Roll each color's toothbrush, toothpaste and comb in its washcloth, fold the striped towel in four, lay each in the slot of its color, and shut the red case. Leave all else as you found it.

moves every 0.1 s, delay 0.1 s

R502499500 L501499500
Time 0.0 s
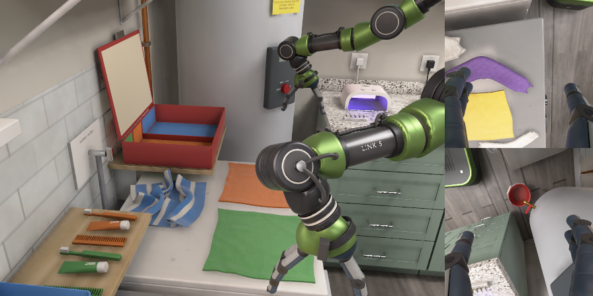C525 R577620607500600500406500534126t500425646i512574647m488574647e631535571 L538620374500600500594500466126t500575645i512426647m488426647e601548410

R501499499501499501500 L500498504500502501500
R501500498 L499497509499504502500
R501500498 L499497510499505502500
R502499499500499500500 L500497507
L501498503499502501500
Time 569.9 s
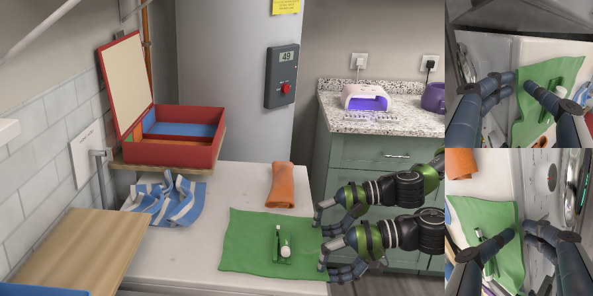C525 R564652463439578509578562490006t500488644i512511645m488512645e679601507 L558652422438578508423438511008t500513644i512488646m488487646e657601348

R498498500500500502500t500501502i500498501m500498501 L498498500t500498501i500503501m500503501
Rt500503501i500496501m500496501 Lt500497501i500499500m500499500
Rt500504500i500496500m500496500 Lt500496501
Rt500505500i500495500m500495500 Lt500496500
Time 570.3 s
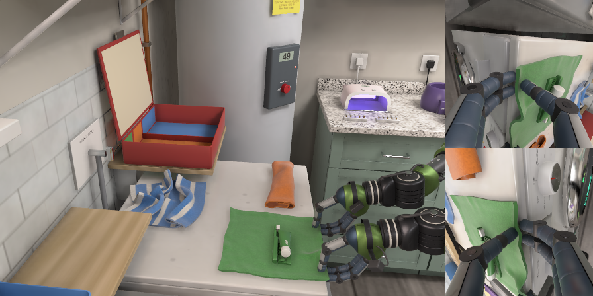C525 R563652463437577509577564490001t500491646i512509647m488509647e679601507 L558651422437577508423437511005t500510645i512487647m488488647e657601348

Rt500506500i500500499m500499500 Lt500495500m500501500
Lt500494500m500501500
Rt500505498i500495498m500495498 Lt500494500
Rt500507496i500492498m500492497 Lt500494497i500506498m500506498
Lt500493496i500508498m500507498
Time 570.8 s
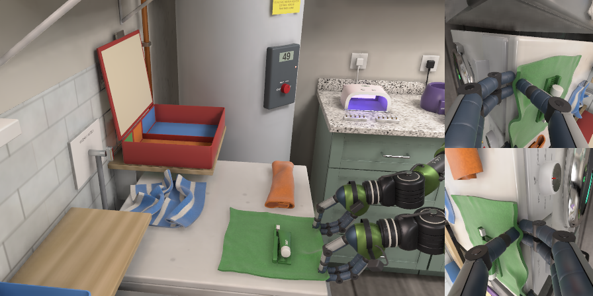C525 R563651463437577509576564490000t500493646i512508647m488509648e679601507 L557651422437577508424436511001t500505646i512486647m488487647e657601349

hold
hold
hold
R499497500500500499500 L500498499500500499500
R499494500500500497500 L500495499500501497500
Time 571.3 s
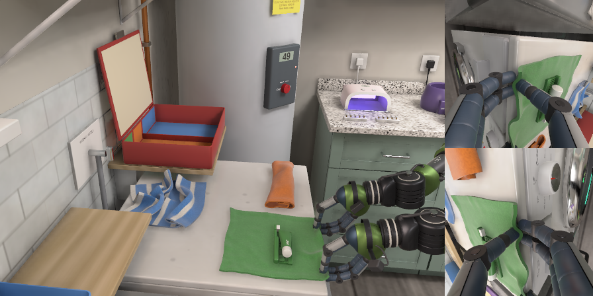C525 R564651463437577509577563490000t500493646i512508647m488508647e679601507 L558651422437577508423437511000t500504645i512488647m488488647e657601348

R499491501499500495500 L500492499500500496500
R499490501499501494500 L500490499500500494500
R500489501499501494500 L500490499499500493500
R500489501499500493500i500493497m500493497 L500490499499500493500t500494497i500506498m500506498
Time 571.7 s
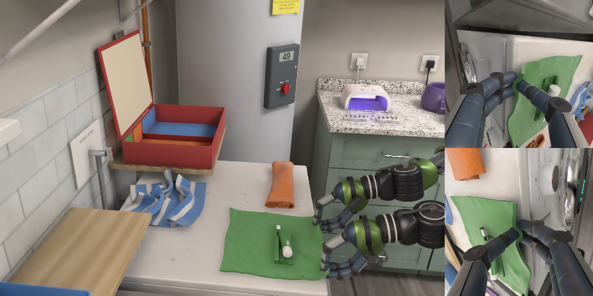C525 R563648464442581508581558489000t500493646i512507647m488508647e679601506 L558648421443581508419442511000t500504645i512489647m488489647e658601349

R499489501499500492500t500508496 L498490500499500492500t500493497
R497488501499500491500t500509496i500492497m500492497 L497489500499500491500t500492496i500507497m500507497
R494488501498500489500t500510495i500491496m500491496 L494488500498500489500i500508497
R491488502498500488500t500511495 L491487500498500488500t500491496i500509497m500508497
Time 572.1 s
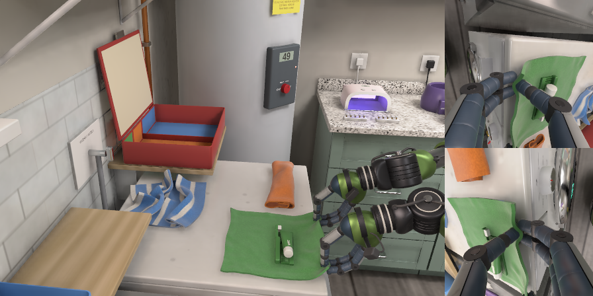C525 R563645464452587507586549488000t500493646i512507647m488508647e678602503 L557645421451587507414451512000t500503645i512489647m488489647e658602353

R489488502498500487500i500490496m500490496 L489488501498500487500t500490495i500509496
R487489502498500486500t500512494 L487488502498500486500i500510496m500509497
R487489502498500486500t500513493i500489495m500489495 L487490502498500486500t500489494m500510496
R487490502498499486500t500514493i500488495 L487490502498501486500t500488494i500511496
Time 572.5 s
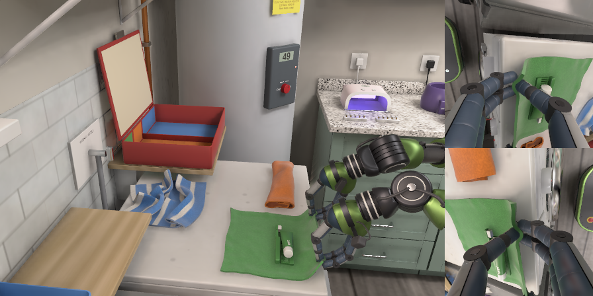C525 R558641465467594505593534486000t500494645i512507647m488507647e671605495 L553641422466594504407466513000t500503645i512489647m488489647e653605362

R488492501498499486500m500488495 L488492501498501486500t500487493i500511495m500511495
R488493501498500487500t500515492i500487494m500487494 L489493501498500487500i500512495
R489494501499500487500t500516492 L489494501498500487500t500486493i500513495m500512495
R488495502499500487500i500486494 L488494501498500487500t500486492
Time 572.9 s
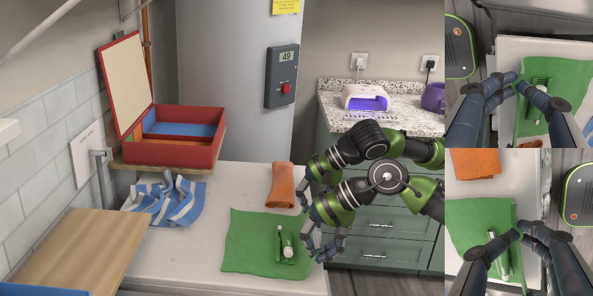C525 R554639465482598502597518486000t500494645i512507647m488507647e661607489 L549639422482598502403482514000t500503645i512489647m488490646e644607370

R488495502498500486500 L488495502498500486500
R488495502498500487500 L488495502498500486500i500513494
R488496502498500487500 L488496502498500487500
R489496502499500487500 L488496501498500487500
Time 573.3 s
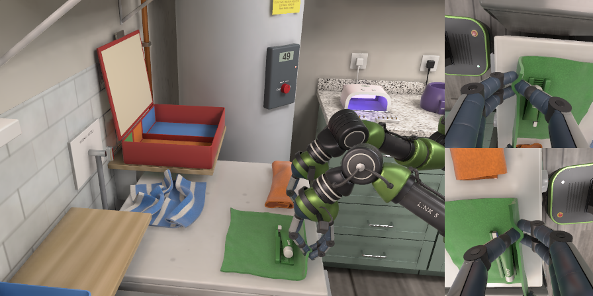C525 R550637466498600500599502486000t500494645i512507647m488507647e648608485 L545638423499600500401499514000t500502644i512490647m488490646e633608378

R488497502499500487500 L488497501498500488500
R488498501498500488500 L488498501499500488500
R488500501498500488500 L488499502499500488500
R488500502498500488500 L488500502498500488500
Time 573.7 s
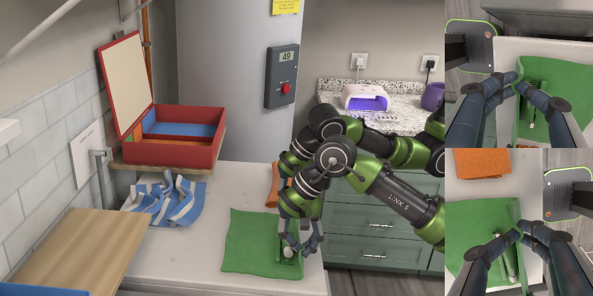C525 R546637466514599498598486486000t500494645i512507647m488507647e636607482 L540637423514599498402514514000t500502644i512490647m488490646e622607383

R488501502499500489500 L488501502498500489500
R488502502499500489500 L489502501498500490500
R489503501499500490500 L489503501499499490500
R489503501499500490500 L489503501499500490500
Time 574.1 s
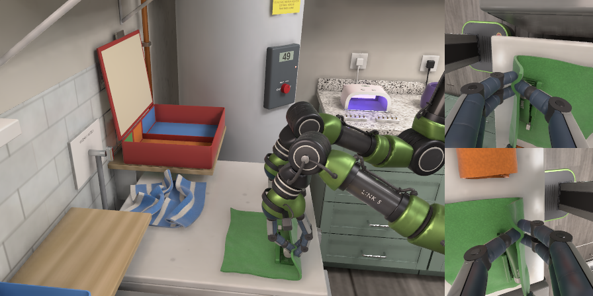C525 R542638467527596496595472487000t500494645i512507647m488507647e625604481 L536638424527596496405527513000t500502644i512490647m488490646e613604387

R490503501499500490500 L489503502499500490500
R490503502499500490500 L490504501498500490500
R491504502498500490500 L491504501498500490500
R492504501498500491500m500486494 L492505501499500490500
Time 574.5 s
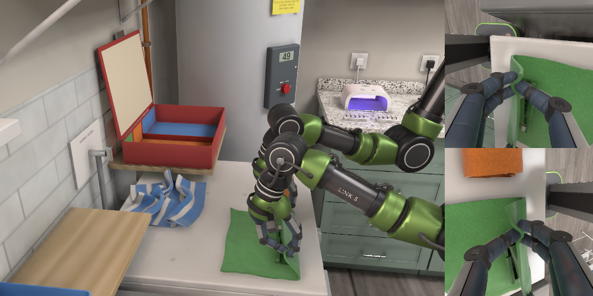C525 R538639468539592495591460488000t500495645i512507647m488507647e616601480 L533640424539592494409540513000t500502644i512490647m488490646e604601391

R493505501499500491500 L493505501499500491500
R494506501499500491500 L493505501499500491500
R494506501499500491500 L494506501499500491500
R494506501499501492500 L494506501499500492500
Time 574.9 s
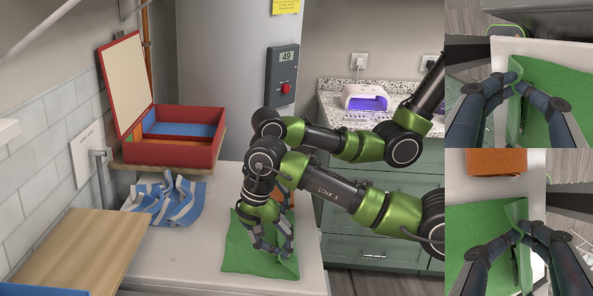C525 R536641468549587493586450488000t500495645i512507647m488507647e608598480 L530641425550587493414550512000t500502644i512490647m488490646e596597393

R496504501499501494500 L497504500499500495500
hold
R501499500
hold
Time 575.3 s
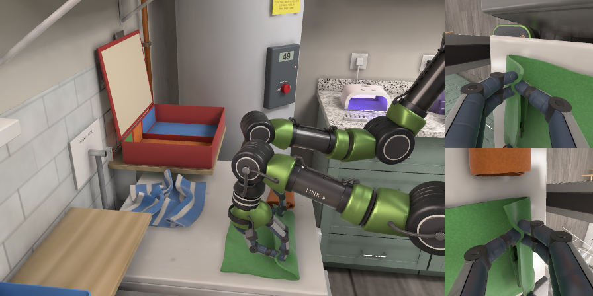C525 R535642468554584492583445488000t500495645i512507647m488507647e605596480 L529643425554584492417554512000t500502644i512490647m488490646e594596394

hold
hold
R499502500500499496500 L498501500500500495500
R498504500499499492500 L497503500499500491500
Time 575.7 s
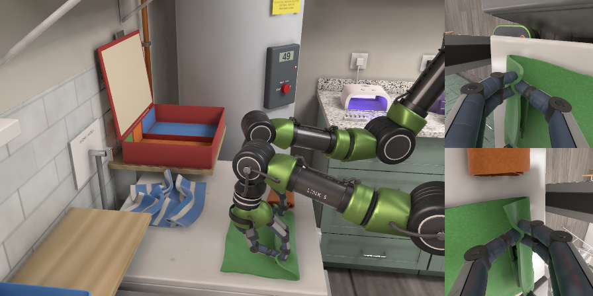C525 R535642468555583492582445488000t500495645i512507647m488507647e604596480 L529643425554584492417555512000t500502644i512490647m488490646e593595394

R497505500498499489500 L495504500498500488500
R496505500498500490500 L496504500498500489500
R497503500499500492500 L497503500499499491500
R499502500499500494500 L498502500499499494500t500487493
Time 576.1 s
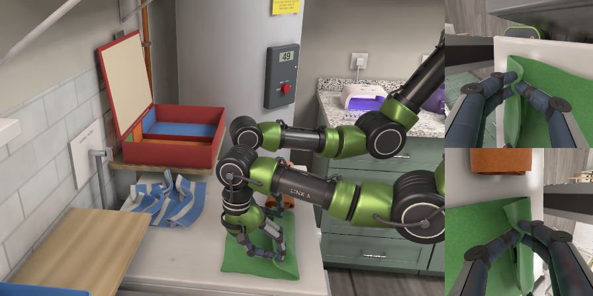C525 R534644468565576491575435490000t500495645i512507647m488507647e597592480 L528644425566575491426566510000t500502644i512490647m488490646e585590396

R500500500500500496500t500510495i500490495m500490495 L499501500500500496500t500492496i500510496m500510496
R500500500500500497500t500501499i500497498m500497498 L499500500500500498500t500503500i500504499m500503499
R499500500t500493500i500505499m500504499 L500500500500500499500t500510501i500499500m500499500
R499500500500500499500t500494500i500503499m500502499 L499500500t500511502
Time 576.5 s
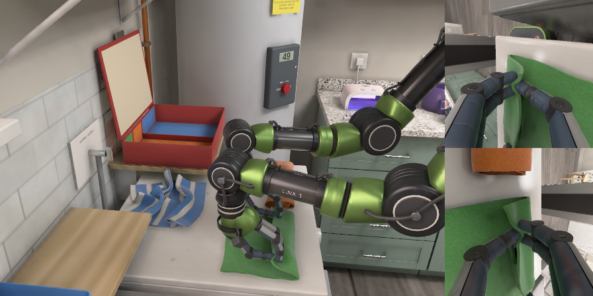C525 R533645468568573491572431490000t500493645i512508647m488508647e594590480 L527645425569572491428569510000t500506644i512490647m488490646e582588397

Rt500489501i500508500m500508500 Lt500513501i500494499m500495500
R499499500t500494501i500505500m500505500 L499499500500500500500t500507501i500496500m500496500
R498499500t500494500i500507500m500507500 L499499500t500505500i500494500m500494500
R497498501i500504500 L497498500t500503500i500495500m500495500
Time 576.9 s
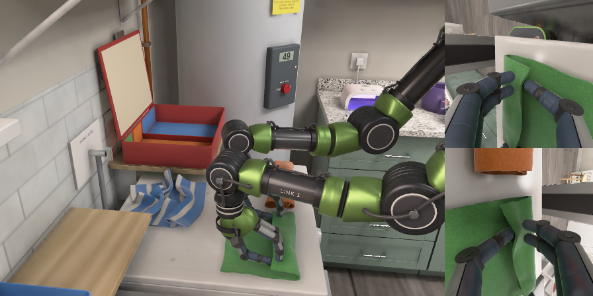C525 R532645468569572491572431490014t500484645i512515646m488515646e593589480 L527645425569572491429569510015t500517646i512485646m488485646e582587397

R496497501500500501500t500496500i500504500m500504500 L496497501500500501500t500503500i500496500m500496500
R494496501500500502500t500497500i500503500m500503500 L494496501500500502500t500503500i500497500m500497500
R494495500500500504500 L494495501500500504500
R494494501501500505500t500498500i500502500m500502500 L494494501501500505500
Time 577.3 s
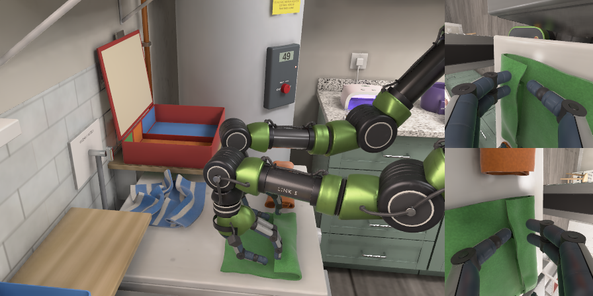C525 R530644468567574491573432490022t500480645i512519646m488519646e592588480 L524644426567573491427568510023t500521646i512481646m488481646e580586398

R495493501501500508500 L495492501501500508500i500499500m500499500
R494491501501500510500 L495491501502500510500t500501500
R494490500501500513500 L494490501502500512500
R494490500502500514500 L493491500502500514500
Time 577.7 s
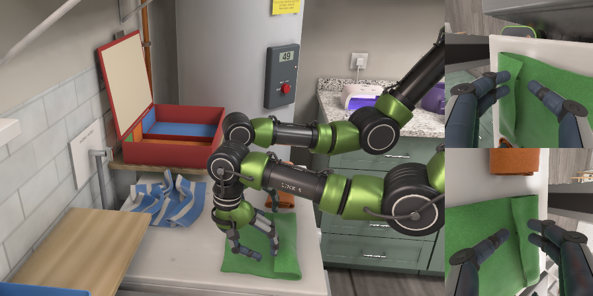C525 R528641469558581492580441489025t500479645i512520646m488520646e595590480 L522641426559580492420559511024t500521646i512480646m488480646e584589397

R493492501502500515500 L492492501502500515500
R492494501502500515500 L492494501502500515500
R490497502502500515500 L490496501502500515500
R488499502503500516500 L488499501502500516500
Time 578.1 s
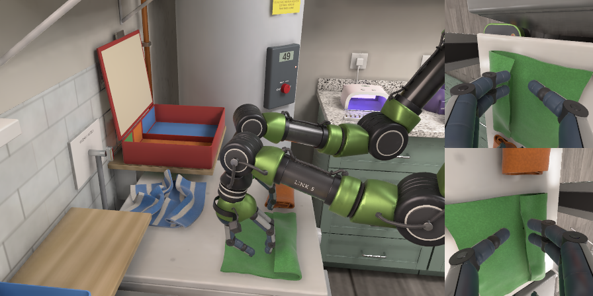C525 R524639469543590494589457488025t500479645i512520646m488520646e601594480 L518639427543590494411544512025t500522646i512480646m488480646e589593395

R486501502503500517500 L486502502502500517500
R484504502502500519500 L484504502502500519500
R482506502502500520500 L483506503502500520500
R482507502502500519500 L483506502503500520500
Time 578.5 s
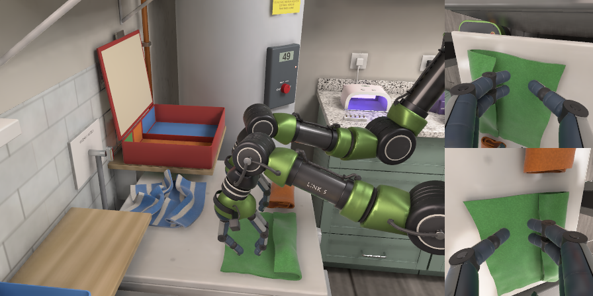C525 R518641470522597497597478487025t500479645i512520646m488520646e607598480 L512641427523597497404523513025t500522646i512480646m488480646e595596393

R488504501502500514500 L488505502502500514500
R494502500
hold
hold
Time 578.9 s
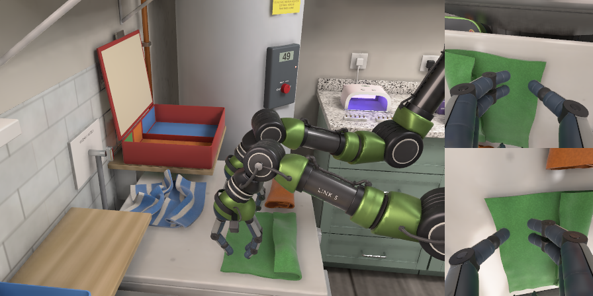C525 R514642471510599499599490487025t500479645i512520646m488520646e610599480 L508642428511599499401511513025t500522646i512480646m488480646e598598392

hold
R501502500500500501500 L500502500500500502500
R500504500500500503500 L499504500500500503500
R498508501501500504500 L499508500501500504500
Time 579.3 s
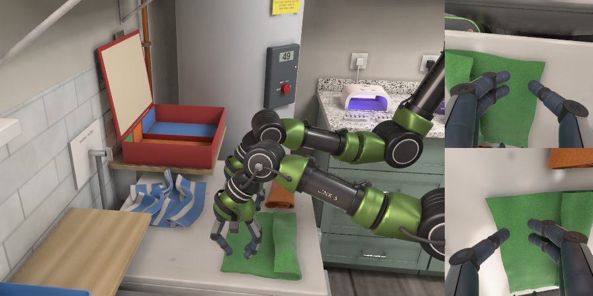C525 R514643471509600499599491487025t500479645i512520646m488520646e611599480 L508643428509600499401509513025t500522646i512480646m488480646e599598392

R497509501501500505500 L498509500501500504500
R497511501501500505500 L498511500501500505500
R497511500501500505500 L497510500501500505500
R498510500500500504500 L498510501501500505500
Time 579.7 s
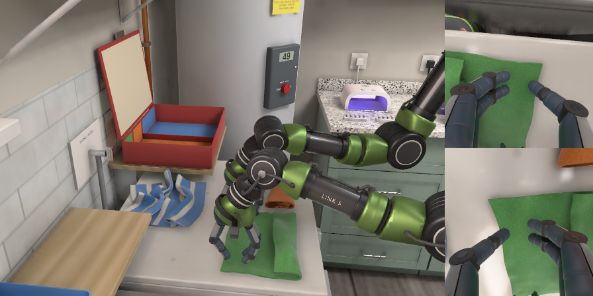C525 R512647471503600500599497487025t500479645i512520646m488520646e613600480 L506647428504600500401504513025t500522646i512480646m488480646e601599391

R498508500500500504500 L498508501500500504500
L500505501500500503500
L500502500
hold
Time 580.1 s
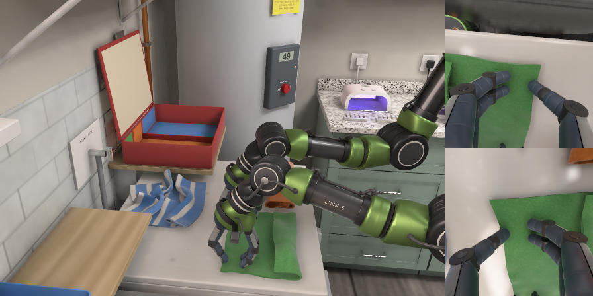C525 R511649471500600500599500487025t500479645i512520646m488520646e614601480 L506649428500600500401500513025t500522646i512480646m488480646e602600391

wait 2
R501500500
R501501500 L501501500
R501502500 L501502500
R501503500 L501503500
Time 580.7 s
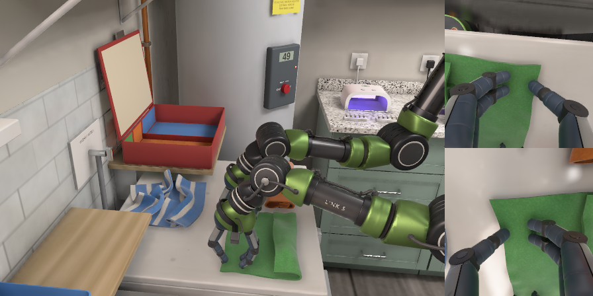C525 R511649471500600500599500487025t500479645i512520646m488520646e614601480 L506649428500600500401500513025t500522646i512480646m488480646e602600391

R501503500
R501503500 L501502500
R501503500t500502500i500499500m500499500 Lt500498499i500501500m500501500
R502503500t500505498i500496499m500496499 L502502500t500494498i500504499m500504499
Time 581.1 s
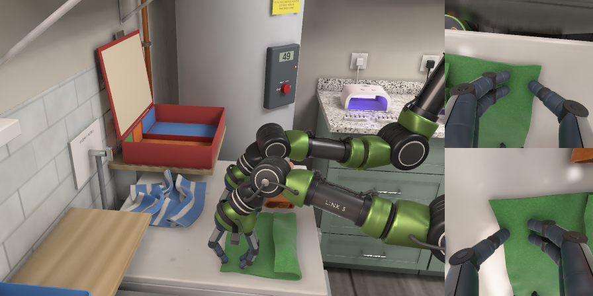C525 R511650471500600500599500487024t500479645i512520646m488520646e614601480 L506650428500600500401500513025t500522645i512480646m488480646e602600391

R503502500t500510497i500493498m500493498 L503502499t500490497i500507498m500507498
Rt500513495i500489497m500489497 L504502499t500487495i500510497m500510497
R503502499t500512496i500490497m500490497 L503502499t500488496i500510497m500510497
R503501499t500508497i500492498m500492498 L503501500m500508498
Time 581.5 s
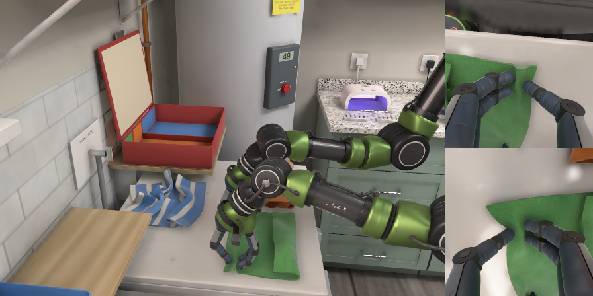C525 R512650471500600500599500487007t500489642i512513644m488512644e615601480 L506650428500600500401500513006t500510642i512488644m488487644e603600391

R504501499t500507498i500494499m500494499 L503501500t500493498i500505499m500508498
R504501500t500505499 L504501499t500494498
Rt500506498i500495499m500495499 L504502499t500493498i500504500m500508498
R504502500t500506498i500495499 L504502499i500504499
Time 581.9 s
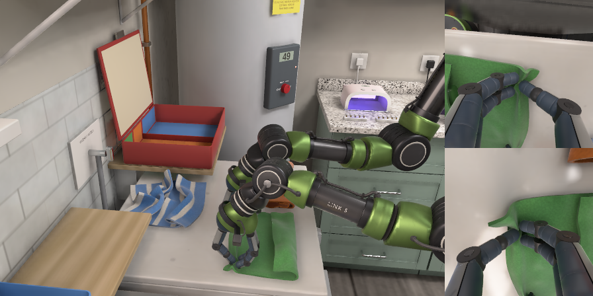C525 R513651471500600500599500487000t500492642i512509644m488508644e616601480 L507650428500600500401500513002t500509642i512492643m488488645e603601391

Rt500507497i500494498m500495498 Lt500492497i500505499m500509497
R504502500t500508497i500494498m500494498 L504502499t500491496
R504502500i500494498 L504503499m500509497
R504503500 L505503499i500505498
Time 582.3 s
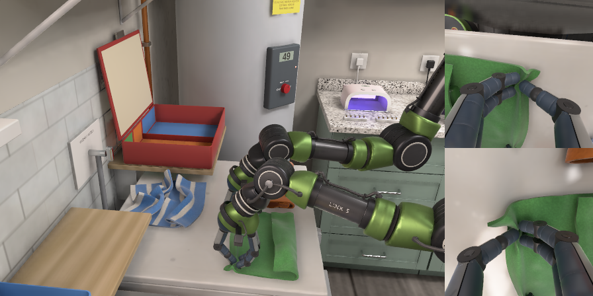C525 R513651471500600500599500487000t500492642i512508644m488507644e616602481 L507650428500600500401500513001t500509642i512493644m488489644e604601390

R504503500
R504502499i500493498 L505503499
hold
R503503500t500509496 Lt500491496
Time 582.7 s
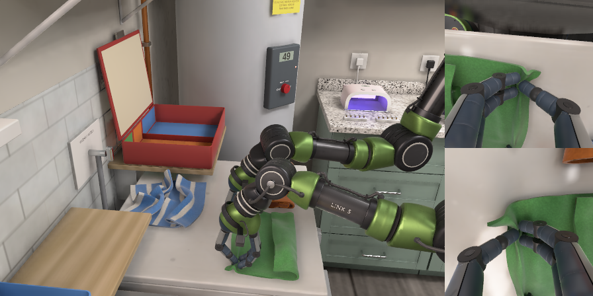C525 R514651470500600500599500487000t500492642i512508644m488507644e617602481 L508651428499600500401499513000t500509642i512494644m488492644e605601390

hold
hold
R502502500
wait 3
R502498500 L502498500
R502493500 L502493500
R502489500 L502489500
